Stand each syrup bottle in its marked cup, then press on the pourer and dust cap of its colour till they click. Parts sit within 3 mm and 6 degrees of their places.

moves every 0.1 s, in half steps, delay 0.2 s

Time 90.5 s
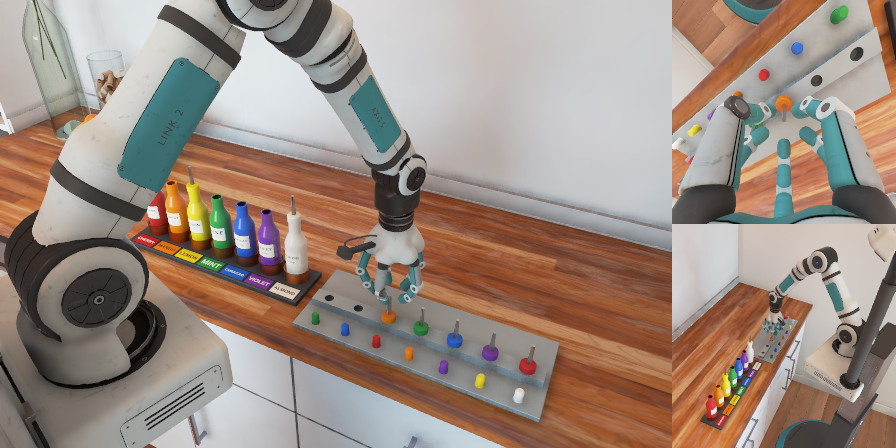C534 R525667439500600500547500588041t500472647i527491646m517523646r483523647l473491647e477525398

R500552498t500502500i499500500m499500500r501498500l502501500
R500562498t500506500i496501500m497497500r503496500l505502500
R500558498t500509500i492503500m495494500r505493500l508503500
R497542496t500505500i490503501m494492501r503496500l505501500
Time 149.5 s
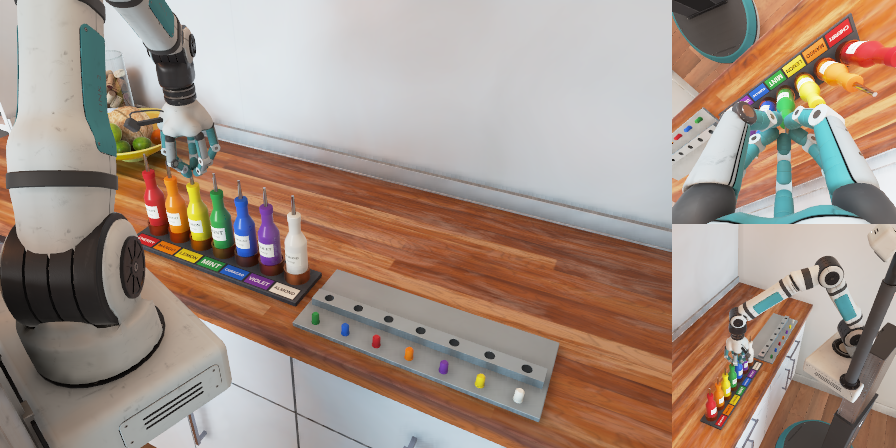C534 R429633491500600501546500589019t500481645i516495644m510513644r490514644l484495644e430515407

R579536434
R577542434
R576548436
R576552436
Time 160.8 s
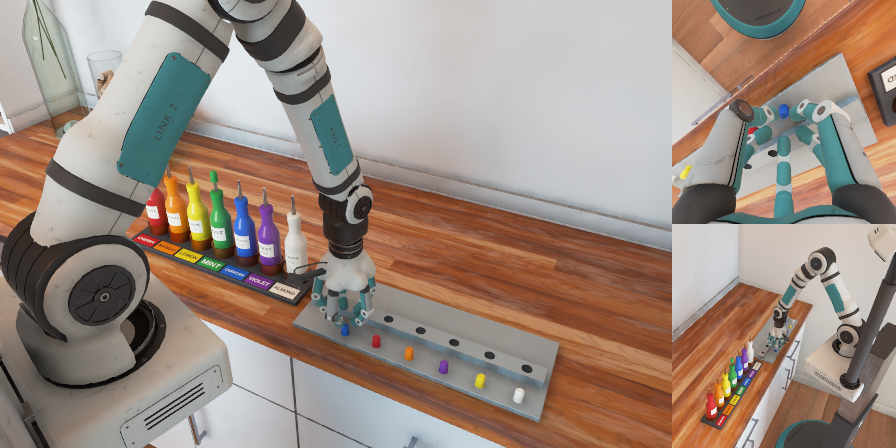C534 R504678434500600500546500589031t500477646i523492647m514519647r486519647l477492646e472524401

R500532498t500508500i492503500m495493500r505493500l508503500
R499526496t500510500i490503500m495493500r507491500l510503500
R499518496t500505500i495502500r503496500l505502500
R502508498t500505500i494502499m497495499r503495499l505502499
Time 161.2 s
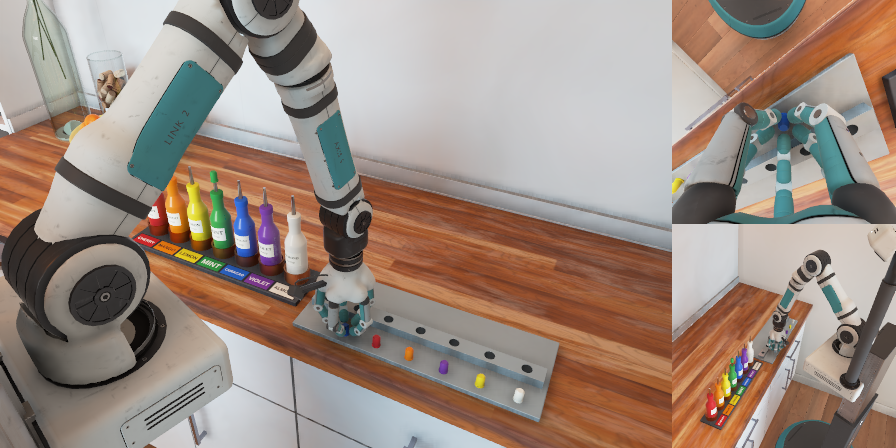C534 R504686434500600500546500589019t500482647i518494647m511514647r489515647l482494647e476529405

R500502498t500503498i495502497m496495497r503495497l505501497
Rt500510494i486504491m491487491r509487491l514504492
Rt500516489i479506485m486481484r514481484l521507485
R499494496t500517489i477507484m486479482r515480483l522508484
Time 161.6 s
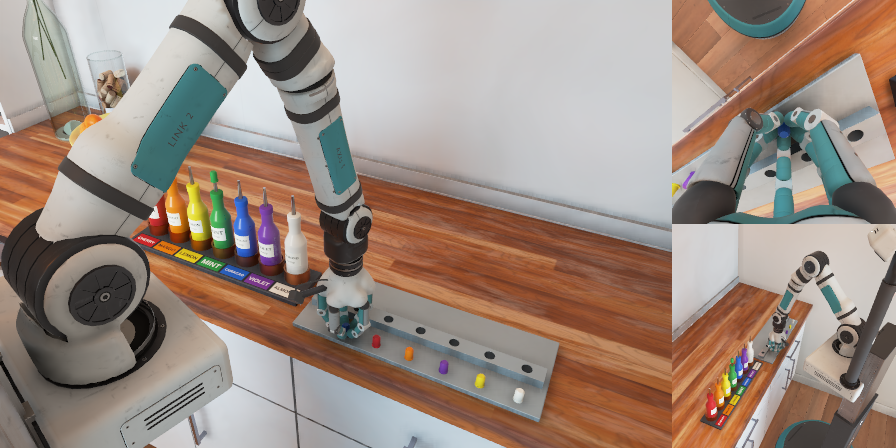C534 R504688434500600500546500589011t500486647i513496647m508511647r492511647l487495646e477530406

R498472498
R494448503l520509485
R484426514i478506485
R470412529
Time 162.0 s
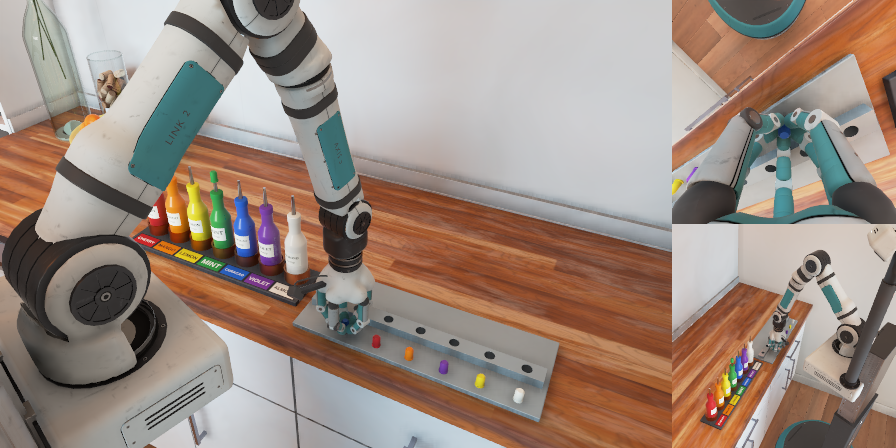C534 R504684434500600500546500589009t500487646i512497646m507511646r493510646l489495645e476529405

R456412543
R449420550
R445424554
R446426556i478505485m487479483l520510486
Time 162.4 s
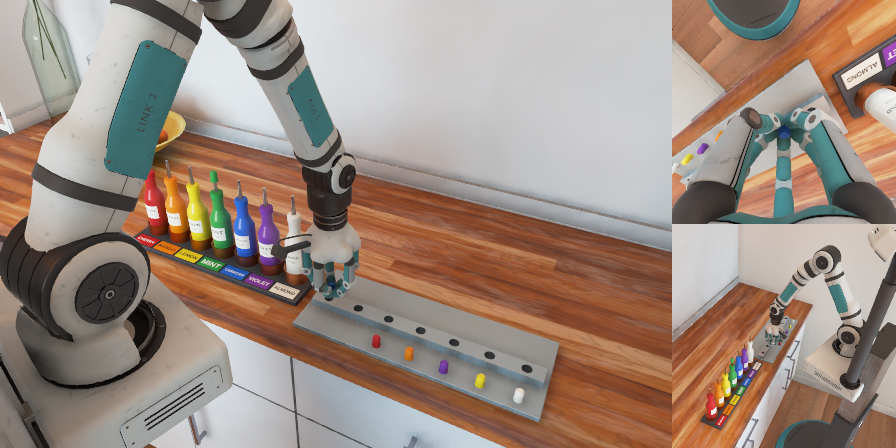C534 R496666442500600500546500589009t500487646i512497646m507511646r493510646l489495645e464518399

R446426556
R443428555
R440434559
R436442562
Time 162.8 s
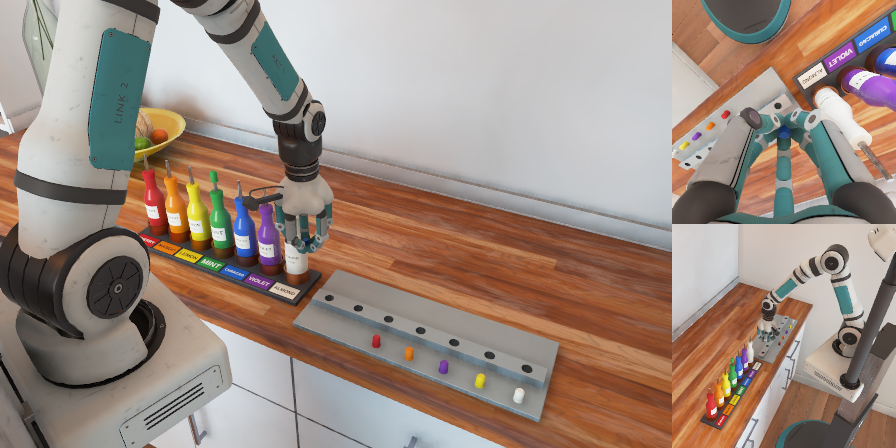C534 R484649455501600500546500589009t500487646i512496646m507510646r493510646l489496645e452512395

R433448566
R431452569
R431458569
R431462569t500517489m488478483r514481484l519511485
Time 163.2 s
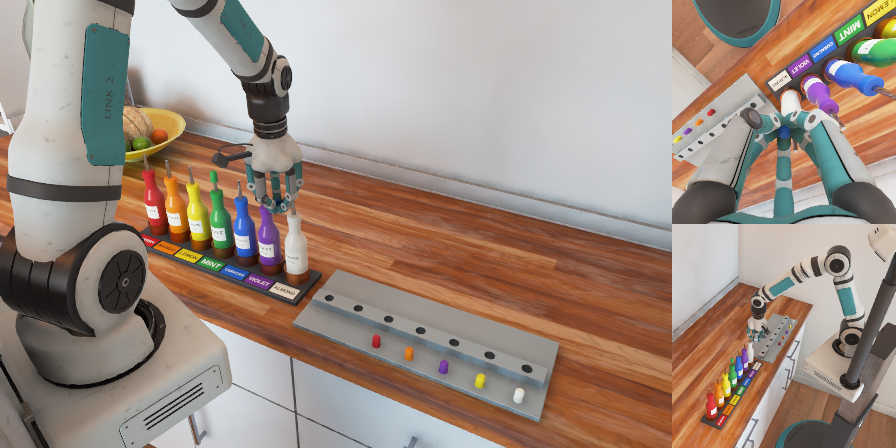C534 R470637470501600500546500589009t500487646i512496646m507510646r493510646l489496645e444510394

R433472566
R440482559
R454504543
R470520529
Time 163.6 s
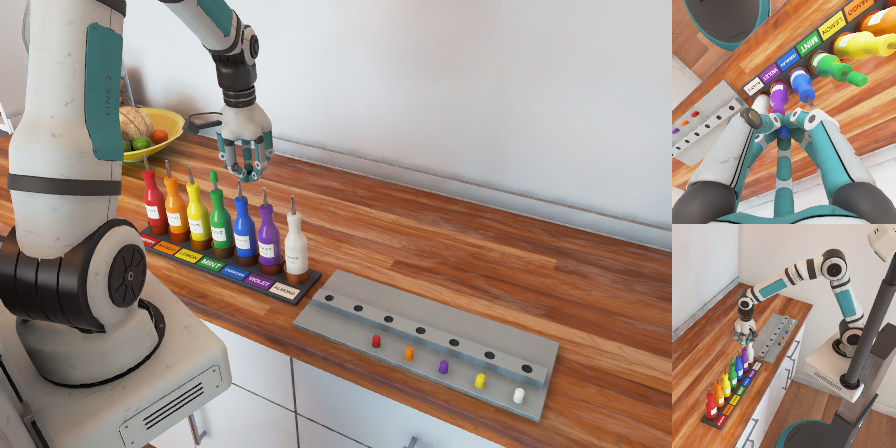C534 R455630485500600500546500589009t500487646i512496646m508510646r493510646l489496645e440512400

R486516512
R496504501m486479483l520508486
Ri479509485m485481483r510478484l520505487
Rt500514491i483510488m485485486r505480487l517501490
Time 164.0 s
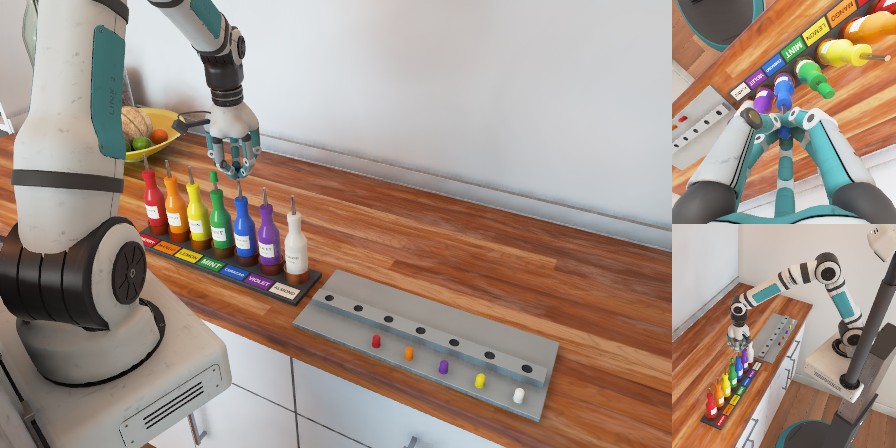C534 R449633491500600500546500589009t500488645i511493645m510508646r496512646l488500645e438515406

Rt500511493i487510491m487488489r502482490l513499493
R501502496i487511491m487488489l513499493
R501508496t500512493r503482490l514499492
R501518496l515501492
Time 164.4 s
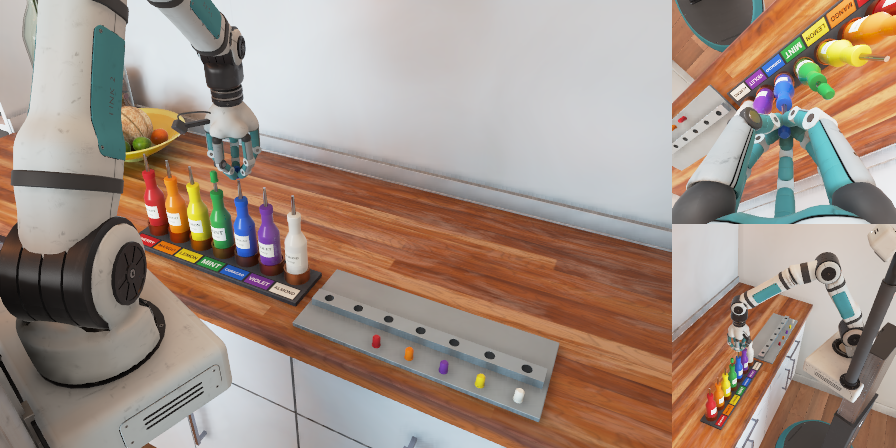C534 R449633491500600500546500589009t500487646i511494646m509509646r495511646l488498645e438515406

R502526498r507484490l515504491
R500530498t500513492i486505491m492484489r510486489l515509490
R499530496t500514492i486503491m494483489r513487489l515511489
R499530496i485502491l516512489
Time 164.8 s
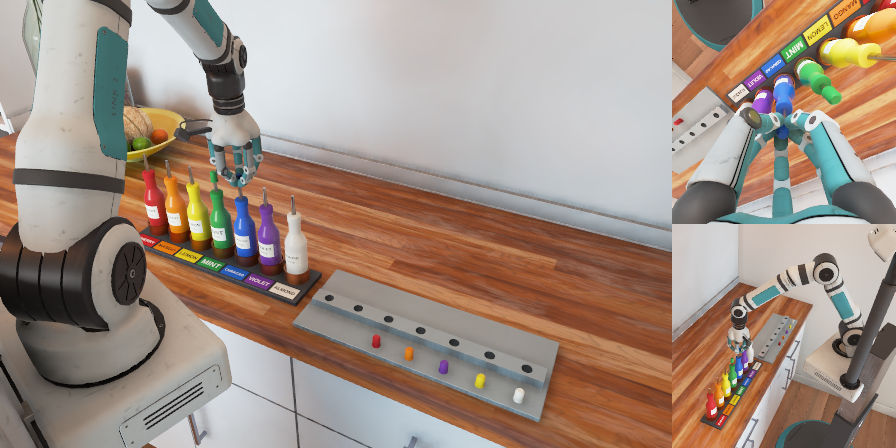C534 R450638491500600500546500589009t500487646i511499645m505511645r489508646l488492646e438516408

R501534494t500514491i484502490m493482488r514485487l516512488
R501532494t500515491i480505486m489481485r516483485l520510485
R501528494t500516490i478505485m488480484r517482484l521511484
R501516496
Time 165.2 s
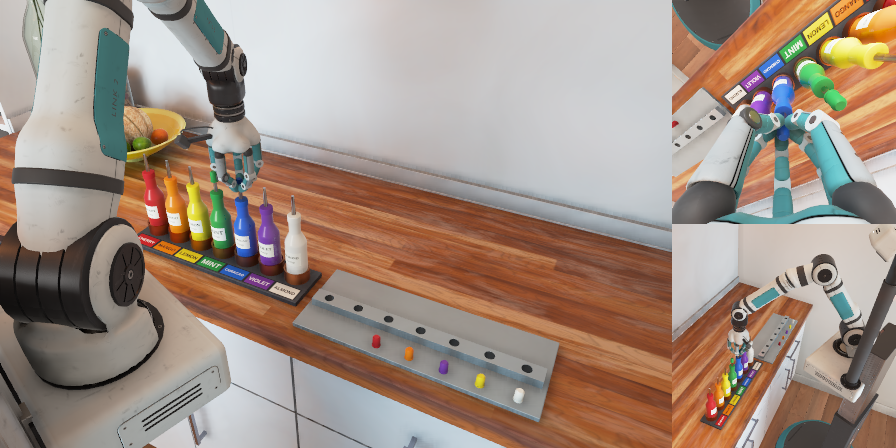C534 R449641491500600501546499589008t500488645i512498645m506511645r490508645l489493645e438518410

R501500494
R501488494
R501476496
R501474496
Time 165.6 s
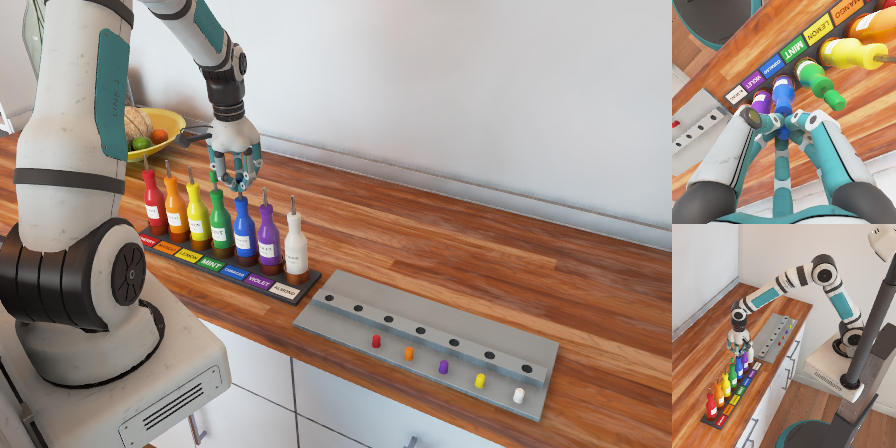C534 R449640491500600500546500589008t500487645i512499645m505511645r490508646l489493645e438518409

R501482496
hold
hold
hold
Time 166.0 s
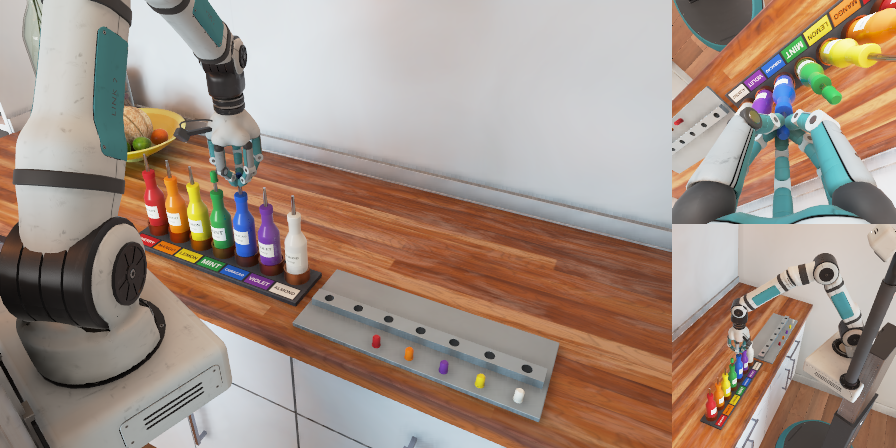C534 R450637491500600500546500589009t500487645i512499645m505511645r490508646l489493645e438516408

R499508496
R499518496t500512493i483504489m491484489r513486488l516508489
R499516496t500504498i494501497m497494497r505495497l506503497
Rt500499500i501500500m500501500r500501500l499500500
R499500496
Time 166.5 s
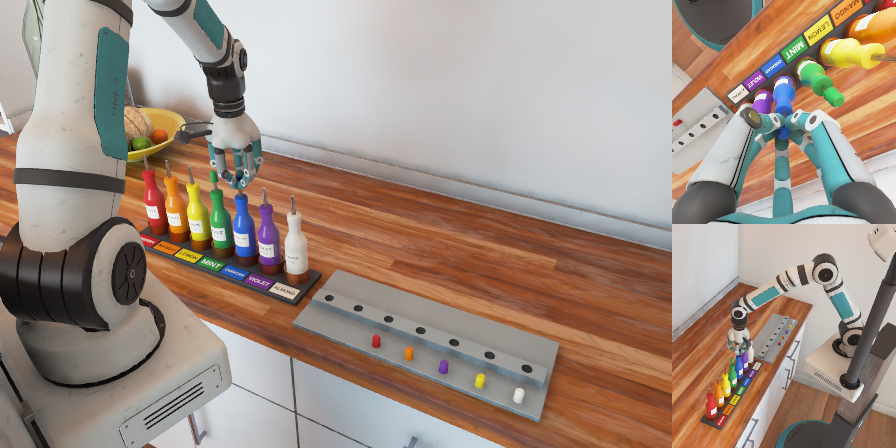C534 R450639491500600500546500589009t500487645i512499645m505511645r490508646l489493645e438517409

Rt500500499m500500499r500500499
Rt500499499i500500499m501500499r500500499l500500499
Rt500497499i502499499m502502499r499502499l498499499
Rt500492500i507496500m506506500r496508500l492499500
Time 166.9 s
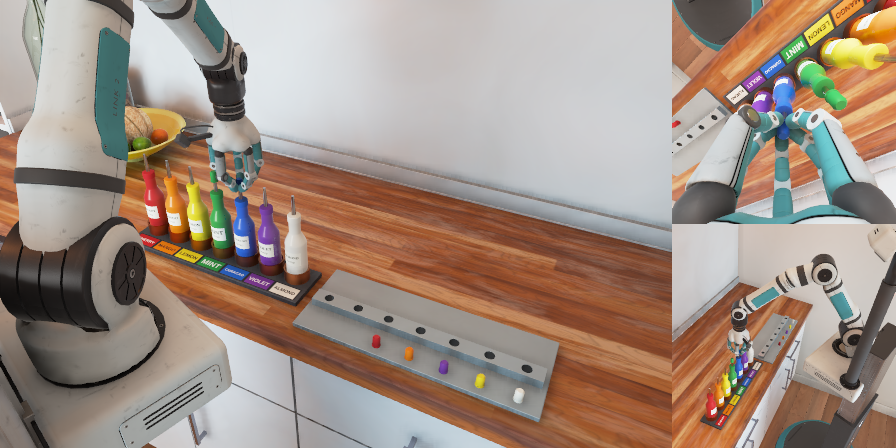C534 R449640491500600500546500589013t500485646i514498645m506513646r489510646l487492646e438517409

Ri510495501m507507501r495510501l491500501
R499496496t500495501i507496501m506505501r497508501
R499476496t500498501i504497502m503502501r499504501l497501501
R501452496i501499501l499501501
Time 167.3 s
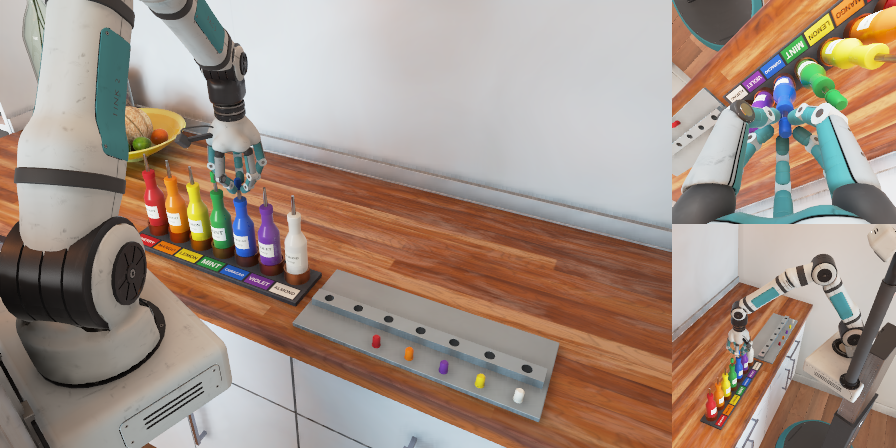C534 R449640491500600500546500589029t500478646i522494645m512519646r485518646l479492646e438517409

R507434491r501500500
R514428484
R528446472
R544474457
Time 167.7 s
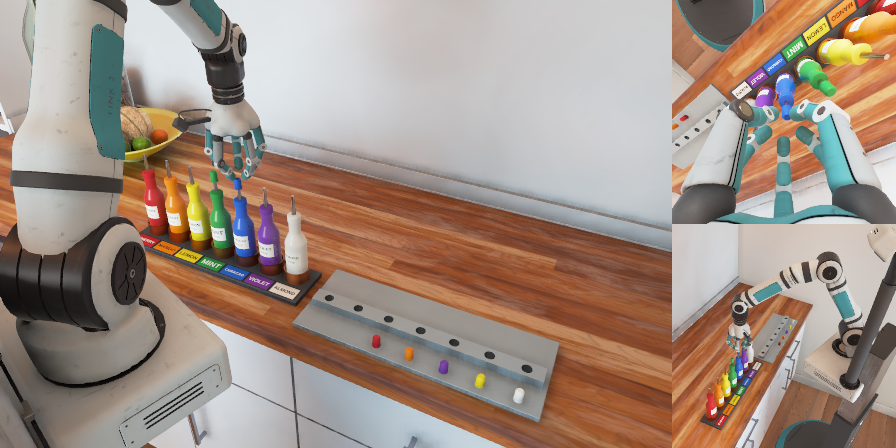C534 R450630490500600500546500589031t500477646i523493646m513519646r486519647l478493647e438514405

R558502443
R569524433
R575534429
R575536429
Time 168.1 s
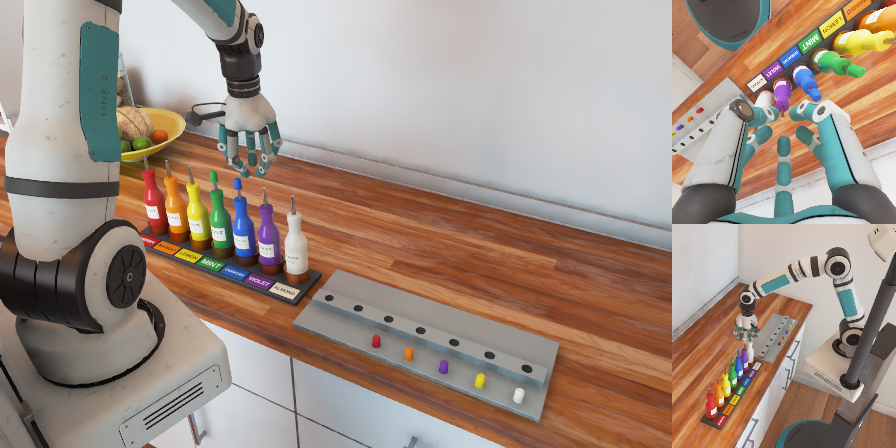C534 R461626480500600500546500589031t500477646i523493646m513519646r486519646l478493647e440510396

R571540429
R569546431
R567552434
R567556436
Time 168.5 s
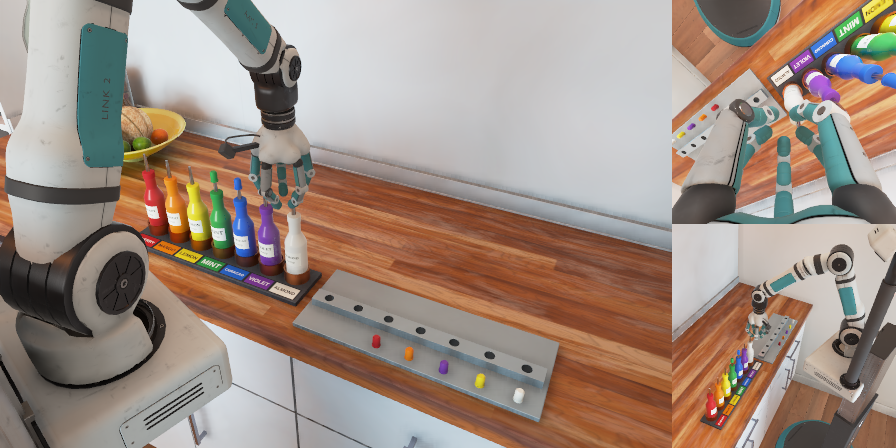C534 R477635465499600500546500589031t500477646i523493646m513519646r486519646l478493647e445509392

R566558438
R564560438
R564560436
R564558438
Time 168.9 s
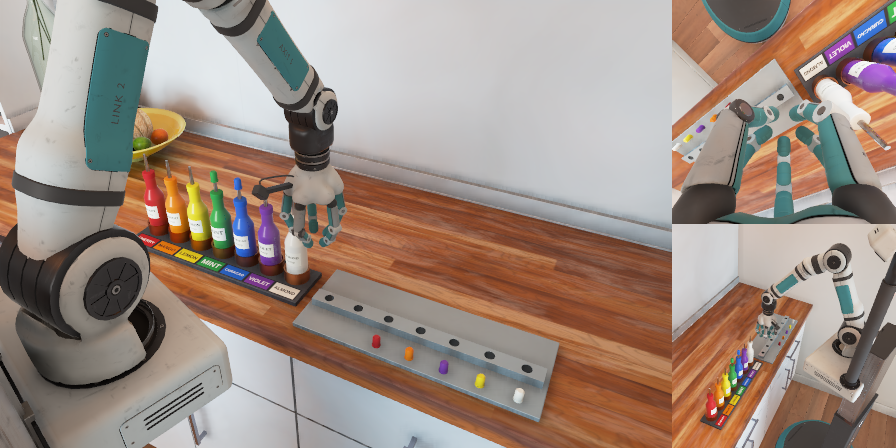C534 R492648452499600500546500589031t500477646i523493646m513519646r486519646l478493647e452511392

R564560438
R564560438
R562562438
R558564441
